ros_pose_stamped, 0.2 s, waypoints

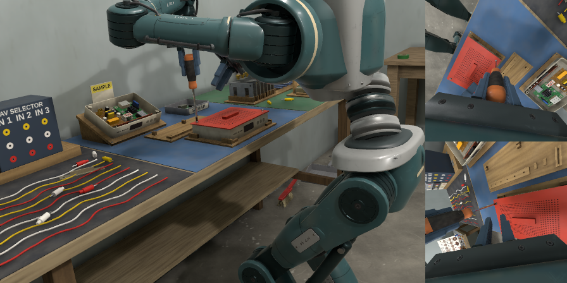R 388 -11 146, 17 65 -74, -1 -75 -66, 19. L 412 79 201, -1 -2 -100, 92 38 -1, 29. Base. Camera -387 975 376, 60 -73 -31, -79 -61 -8
right_pose: {position: {x: 0.3875, y: -0.0113, z: 0.1458}, orientation: {x: -0.932, y: 0.035, z: -0.079, w: 0.352}}
right_gripper: {position: 0.0188}
left_pose: {position: {x: 0.4120, y: 0.0788, z: 0.2014}, orientation: {x: 0.555, y: 0.832, z: -0.010, w: 0.001}}
left_gripper: {position: 0.0288}
base: {forward: 0.0000, left: 0.0000, turn_left: 0.000}

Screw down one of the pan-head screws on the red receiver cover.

right_pose: {position: {x: 0.3880, y: -0.0113, z: 0.1457}, orientation: {x: -0.932, y: 0.035, z: -0.079, w: 0.352}}
left_pose: {position: {x: 0.4118, y: 0.0796, z: 0.1984}, orientation: {x: 0.559, y: 0.829, z: -0.010, w: 0.001}}
left_gripper: {position: 0.0000}
base: {forward: 0.0000, left: 0.0002, turn_left: 0.000}
